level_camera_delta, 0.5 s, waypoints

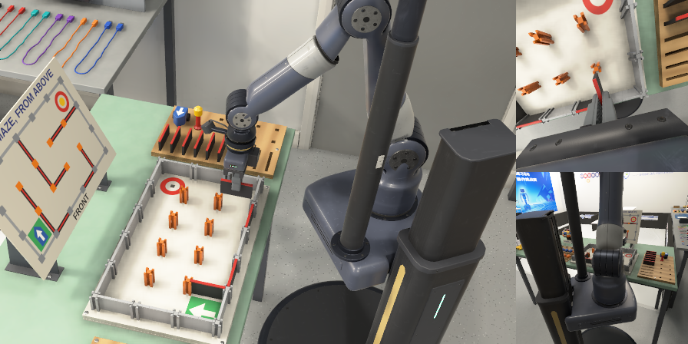R 22 1068 1095, 0 100 0, 21 0 98, 5. Base. Camera 1168, 5 68 73, 100 -7 0

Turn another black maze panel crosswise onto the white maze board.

R500511501501500499495 B500500500
